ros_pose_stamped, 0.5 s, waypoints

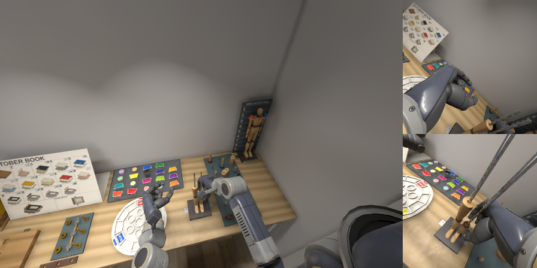R 438 -92 946, -6 24 -97, 98 21 -1, 22, tips 15 21 125, 15 73 126, 6 44 72, -10 41 63, -21 39 58. L 429 50 1077, 72 -61 -34, -65 -76 0, 17, tips 15 -24 124, 15 -69 126, 6 -43 75, -10 -40 66, -22 -39 60. Base. Camera 113 -18 1634, 71 -16 -69, -21 -98 0
right_pose: {position: {x: 0.4384, y: -0.0917, z: 0.9461}, orientation: {x: -0.624, y: -0.772, z: -0.075, w: 0.098}}
right_gripper: {position: 0.0221}
right_thumb: {thumb_x: 0.0152, thumb_y: 0.0212, thumb_z: 0.1249}
right_index: {index_x: 0.0150, index_y: 0.0726, index_z: 0.1259}
right_middle: {middle_x: 0.0064, middle_y: 0.0441, middle_z: 0.0718}
right_ring: {ring_x: -0.0099, ring_y: 0.0413, ring_z: 0.0635}
right_little: {little_x: -0.0212, little_y: 0.0392, little_z: 0.0584}
left_pose: {position: {x: 0.4285, y: 0.0498, z: 1.0774}, orientation: {x: 0.768, y: -0.282, z: 0.540, w: 0.197}}
left_gripper: {position: 0.0168}
left_thumb: {thumb_x: 0.0151, thumb_y: -0.0244, thumb_z: 0.1243}
left_index: {index_x: 0.0154, index_y: -0.0690, index_z: 0.1256}
left_middle: {middle_x: 0.0064, middle_y: -0.0434, middle_z: 0.0747}
left_ring: {ring_x: -0.0097, ring_y: -0.0405, ring_z: 0.0663}
left_little: {little_x: -0.0216, little_y: -0.0390, little_z: 0.0598}
base: {forward: 0.0000, left: 0.0000, turn_left: 0.000}

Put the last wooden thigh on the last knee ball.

right_pose: {position: {x: 0.4441, y: -0.1130, z: 0.9564}, orientation: {x: -0.627, y: -0.769, z: -0.075, w: 0.098}}
right_gripper: {position: 0.0218}
right_thumb: {thumb_x: 0.0150, thumb_y: 0.0214, thumb_z: 0.1249}
right_index: {index_x: 0.0149, index_y: 0.0725, index_z: 0.1259}
right_middle: {middle_x: 0.0064, middle_y: 0.0439, middle_z: 0.0741}
right_ring: {ring_x: -0.0099, ring_y: 0.0399, ring_z: 0.0656}
right_little: {little_x: -0.0212, little_y: 0.0392, little_z: 0.0594}
left_gripper: {position: 0.0170}
left_thumb: {thumb_x: 0.0152, thumb_y: -0.0244, thumb_z: 0.1243}
left_index: {index_x: 0.0153, index_y: -0.0693, index_z: 0.1257}
left_middle: {middle_x: 0.0064, middle_y: -0.0434, middle_z: 0.0748}
left_ring: {ring_x: -0.0098, ring_y: -0.0405, ring_z: 0.0664}
left_little: {little_x: -0.0215, little_y: -0.0390, little_z: 0.0599}
base: {forward: -0.0002, left: 0.0000, turn_left: 0.000}
